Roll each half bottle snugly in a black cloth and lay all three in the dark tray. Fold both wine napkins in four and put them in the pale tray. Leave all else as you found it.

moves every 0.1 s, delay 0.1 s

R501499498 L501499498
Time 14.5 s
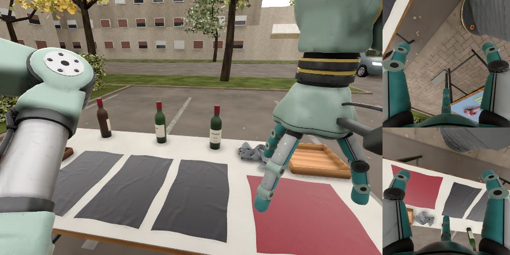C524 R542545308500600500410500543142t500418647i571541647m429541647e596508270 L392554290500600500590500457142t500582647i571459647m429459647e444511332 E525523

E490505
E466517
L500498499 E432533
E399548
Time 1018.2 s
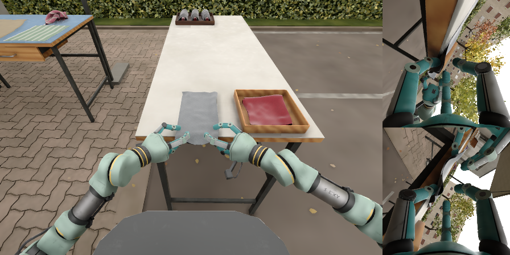C545 R520612355429521567485402514034t500475647i522513647m479513647e617608273 L493613357567521571444451567027t500522646i519489646m481489646e411630268 E500545

R500501499t500506500i495497500m505497500 L499500499t500497500i496502500m503502500
R500501498t500505500m504498500 Lt500497501m502501501
R500501498t500505500i496498500m505497500 L499500498t500497501i496502501m503502501
R500502498t500504500i495497500 L499501498t500496500i497502500m504502500
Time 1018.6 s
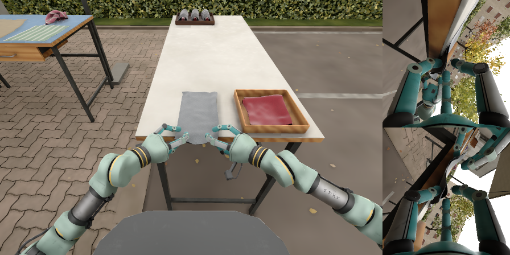C545 R520613355429521567485402514022t500481647i518510647m483510647e617609272 L493613357567521571444451567020t500519647i515491647m484491647e411630267 E500545

R501502499t500503498i496498498m504498498 Lt500495500i496503500m504502500
R500502499t500507497i491495496m509495496 L499501499t500495500m504502500
R500502499t500505500i496498500m504498500 L499502499t500496500i496502500m504502500
R500502498t500502501 Lt500499499i498501499m501501499
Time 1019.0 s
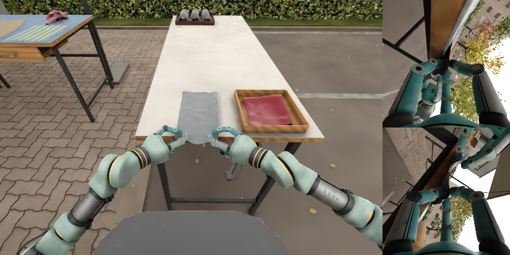C545 R520614355429521567485402514007t500488645i511506644m490506645e617609272 L492614357567521571444451567010t500513647i511494647m489493647e410631267 E500545

R500503498t500501502i500500502m501500502 L500502499t500496498i494503497m506503497
R501502499t500503501i497498501m503498501 L500502499t500497500i497502500m503502500
R500502499t500504500i496498500m504498500 L500502498i497502501
Rt500505500i496497500m504497500 Lt500497501i501499500m503501501
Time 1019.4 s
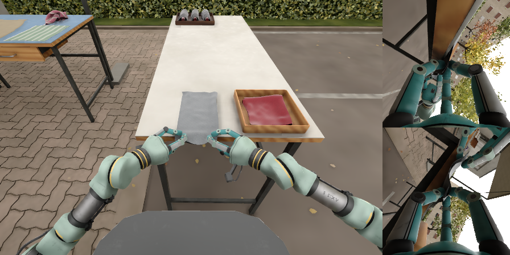C545 R520615355429521567485402514004t500490647i509506647m492505647e617609271 L492615357567521571444451567005t500511646i510495647m491496647e411631266 E500545

Rt500506500i495497500m505497500 Lt500496500m505502500
Rt500507499m505496499 Lt500495500m506502499
Rt500503498i494496499m506495498 Lt500495500m506503500
Ri493495499m507495498 Lt500495500m506503499
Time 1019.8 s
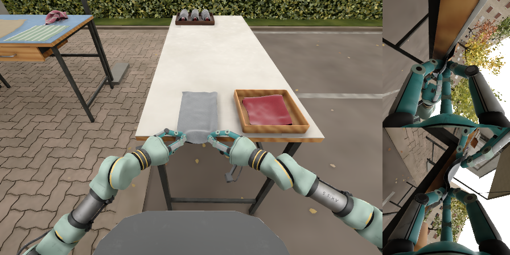C545 R520615354429521567485402514002t500491649i507505648m493505649e617609271 L492616357567521571444451567002t500507647i512493647m494496648e411631266 E500545

Rt500507497i496496497m505496497 Lt500494500
Rt500513495i490493493m511493493 Lt500495498i496502498m506504496
R500499499t500518492i484490488m517490488 Lt500490494i488507494m513509491
Rt500519490i482487486m519487485 Lt500485491i482510490m520513486
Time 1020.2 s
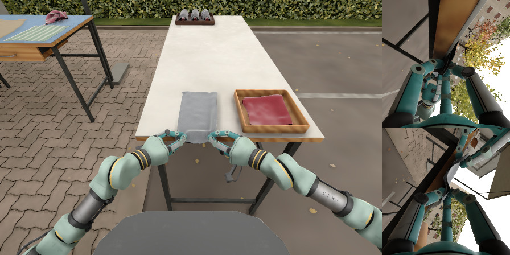C545 R520615354429521567485402514001t500491648i505506648m494506649e617609271 L492616357567521571444451567001t500505648i511493647m495496648e411631266 E500545

Lt500484490i481511489m521513485
Lt500484491
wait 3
R500497499499500500500 L499498500499500499500
R500496500497501501500 L499496500498500498500
R500494500495502502500 L499494501496500497500
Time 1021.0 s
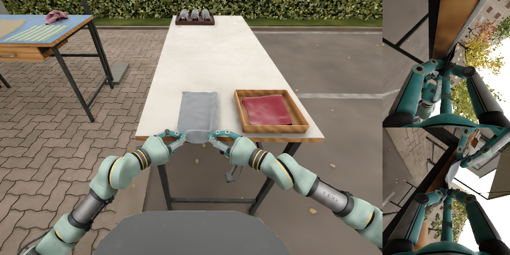C545 R521615355429521567485402516000t500492648i505506648m494506648e617609271 L492615357567521571444452567000t500505648i511494646m495496648e411631266 E500545

R499493501494502503500 L499493500494501497500
R499490501493503504500 L499491501492501496500
R500488502491503505500 L499489501491500495500
R500487501490503505500 L499487502490500495500
